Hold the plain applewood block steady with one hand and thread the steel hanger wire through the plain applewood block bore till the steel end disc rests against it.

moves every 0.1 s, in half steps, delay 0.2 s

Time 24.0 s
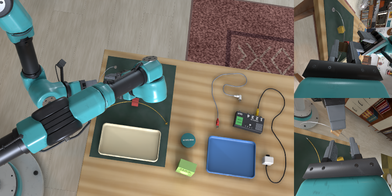C569 R473830390420550535496438579036 L461836390579546541557421477024

R497498464466550529500
R495500463467550527500
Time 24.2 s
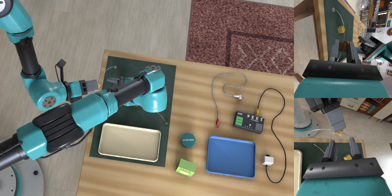C569 R474829386423546544517449584036 L461836390579546541557421477024

R495500463467550527500
R499500461467550527500
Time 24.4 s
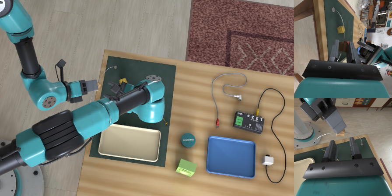C569 R474829382427544552539464585036 L461836390579546541557421477024

R497500464467548527500
R492506466467550527500
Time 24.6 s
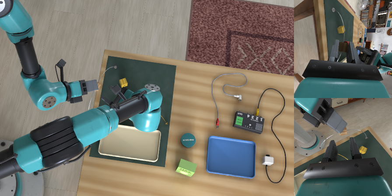C569 R473829378433544560558479579036 L461836390579546541557421477024

R481514473467550527500
R469524478468550528500
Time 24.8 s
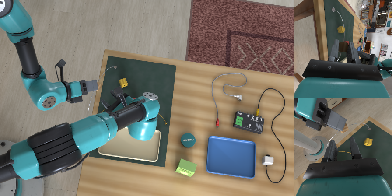C569 R473829375439545565569492572036 L461836390579546541557421477024

R460530482468548525500
R460530485469546524500
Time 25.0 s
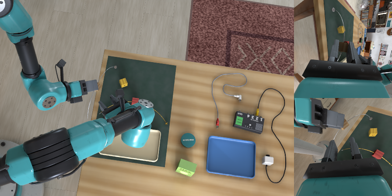C569 R471831371449549571584512552036 L461836390579546541557421477024

R465524490474538522500
R474518490481528517500
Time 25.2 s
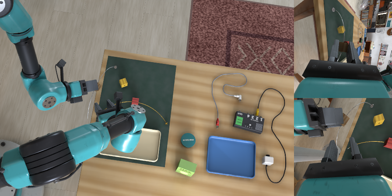C569 R468833369455551573589523538036 L461836390579546541557421477024

R489510496492512507500
R498502499497504501500
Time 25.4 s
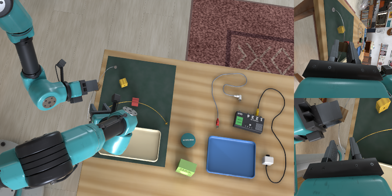C569 R463837368464557574592537516036 L461836390579546541557421477024

hold
hold
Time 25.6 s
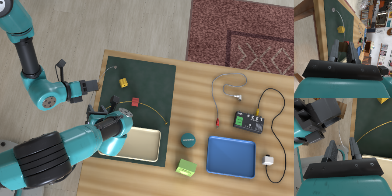C569 R461838367466559574591540509036 L461836390579546541557421477024

hold
hold
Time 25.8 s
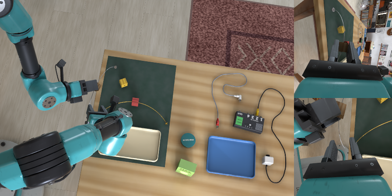C569 R461838367467559574591540509036 L461836390579546541557421477024

R484512507500496491497
R471524516503494483500
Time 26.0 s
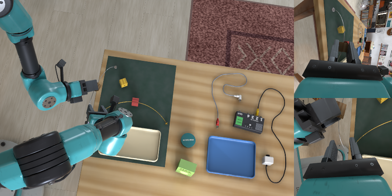C569 R461838367467559573591540509036 L461836390579546541557421477024

R470528522503496486497
R478526522502498492500
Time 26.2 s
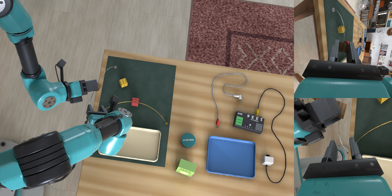C569 R460839367467560573592538510033 L461836390579546541557421477024

R484524521499500497497
R489520517
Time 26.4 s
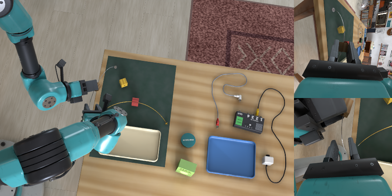C569 R457842370470561574594532512030 L461836390579546541557421477024

R494512510500500500497
hold
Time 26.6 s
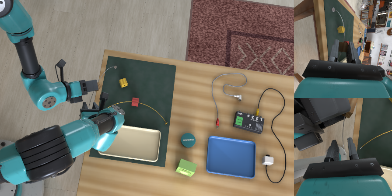C569 R455845372470561573594531512027 L461836390579546541557421477024

R500500500500500500496
hold
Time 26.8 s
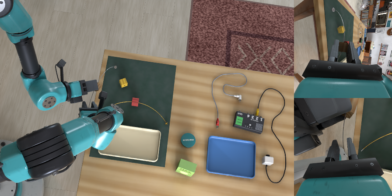C569 R454846373470561573594531512024 L461836390579546541557421477024

R500500500500500500497
hold
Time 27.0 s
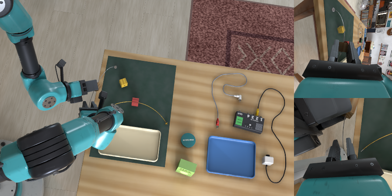C569 R454846373470561573594531512020 L461836390579546541557421477024

R500500500500500500497
hold
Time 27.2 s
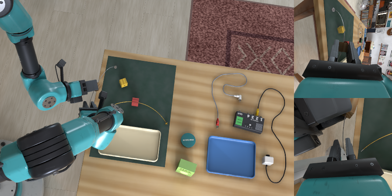C569 R454846373470561573594531512017 L461836390579546541557421477024

R500500500500500500497
hold
